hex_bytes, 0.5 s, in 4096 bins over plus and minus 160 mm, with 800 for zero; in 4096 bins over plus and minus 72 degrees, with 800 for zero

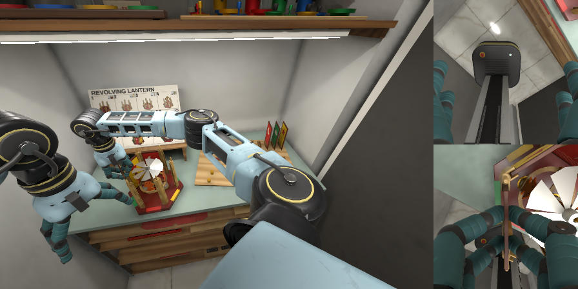R -352 449 383, -3 100 7, 76 -2 65, 0, tips 19 -6 130, 19 7 130, -19 7 131, -19 -6 131. L -261 343 158, 0 100 0, 50 0 86, 112, tips 19 66 131, 19 -66 131, -19 -66 131, -19 66 131. Base. Head -60 39. Camera 1457, 0 63 77, 100 0 0

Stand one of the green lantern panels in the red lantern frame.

7EA7FE9127FD7FA800FFF7F37FD80E8007FE7F3800800800800800800800800800800800800000800800800800800800800800800800800800800800800800800
